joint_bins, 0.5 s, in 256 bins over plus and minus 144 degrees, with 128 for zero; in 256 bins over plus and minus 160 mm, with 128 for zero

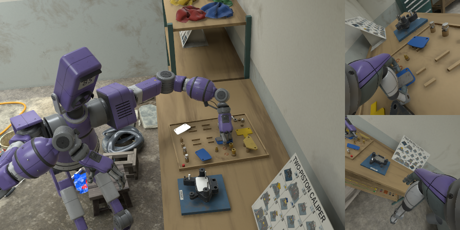R joints 130 42 -65 111 -88 81 -156, 482 -54 1089, 0 1 -100, 67 74 0, 96, tips 15 -12 123, 21 106 124, 4 106 125, -13 107 122. L joints -45 71 69 75 123 -67 -73, 314 613 836, -2 1 -100, -87 49 2, 29, tips 16 -17 107, 16 -77 108, 6 -44 70, -10 -40 62. Torso joints 344. Base. Camera 1479 -371 2014, -71 43 -55, 56 83 -7

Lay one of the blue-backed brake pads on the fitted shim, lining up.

128 128 128 128 128 128 128 255 128 128 128 128 128 128 128 128 128 128 128 128 128 128 130 129 127 126 130 37 128 125 127 128 130 127 128 128 125 128 127 126 128 128 128 128
